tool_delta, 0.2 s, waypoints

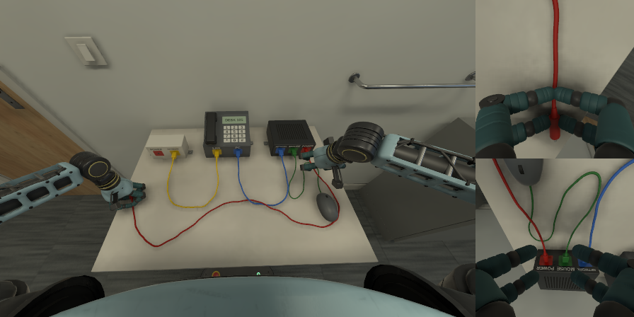R 270 455 318, 3 92 39, -100 5 -2, 38, tips 19 -27 111, 19 27 112, -19 27 112, -19 -28 112. L -393 579 227, 5 100 -9, -88 0 -47, 0, tips 19 5 110, 19 -7 110, -19 -11 106, -19 11 106. Base. Head -2 53. Camera 572, 0 80 60, 100 0 0

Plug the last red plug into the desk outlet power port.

R499501500t500499500i500500500m500500500r500499500 L494487458499492508500t500482482i500524472m500521479r500479479 B500500500 E499499
